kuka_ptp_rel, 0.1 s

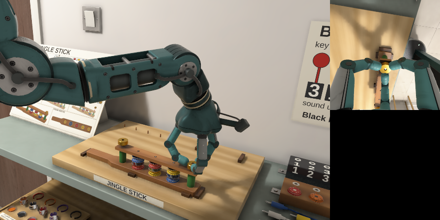R joints 35 15 82 9 -61 165, 454 -243 88, -4 1 -100, -93 36 4, 20, tips 0 -18 136, 16 10 137, -15 9 136. Torso joints 827. Base. Camera -70 -461 414, 82 46 -33, 51 -86 5

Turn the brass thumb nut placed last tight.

GRIP(4.7)
SET_thumb({thumb_x 0.0, thumb_y -7.0, thumb_z 5.0})
SET_index({index_x 9.0, index_y 7.0, index_z 7.0})
SET_middle({middle_x -9.0, middle_y 5.0, middle_z 7.0})
